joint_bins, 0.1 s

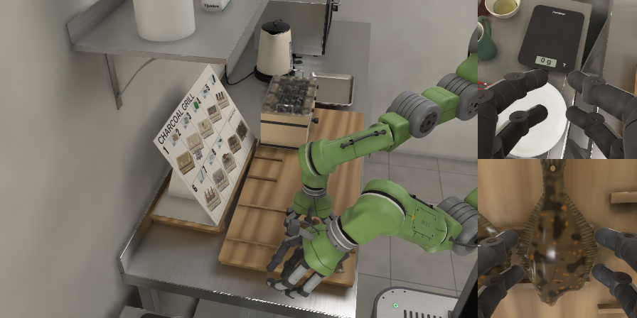R joints -45 41 39 15 39 -117 84, 498 222 966, 0 0 -100, 100 0 0, 65, tips 18 -41 147, 18 41 147, -18 40 146, -18 -40 146. L joints 43 -8 75 66 59 -118 107, 531 501 1133, 63 14 -76, 21 -98 0, 16, tips 18 16 147, 18 -16 147, -18 -16 147, -18 16 146. Torso joints 762. Base. Camera 459 1048 1866, 20 -75 -62, -97 -24 -2

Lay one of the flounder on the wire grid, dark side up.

128 128 128 128 128 128 128 105 128 133 128 128 124 128 128 124 128 128 132 128 128 128 128 128 128 128 128 32 128 128 128 128 128 128 128 128 128 128 128 128 128 128 128 128
